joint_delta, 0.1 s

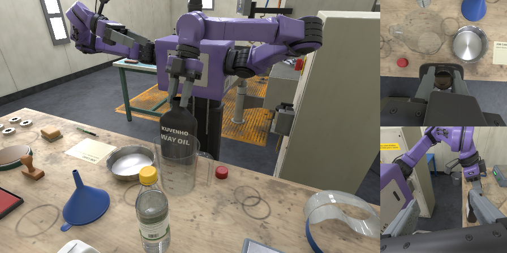R joints 110 66 99 115 142 71 -77, 377 -73 349, -16 93 -34, 97 21 11, 94. L joints 133 46 73 114 -51 -94 88, 493 134 217, 42 -5 -91, -11 -99 0, 34. Torso joints 721. Camera 1011 403 479, -79 -35 -51, -40 91 0

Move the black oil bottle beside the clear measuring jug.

R489490490500495482500492 L498500500497503501497536
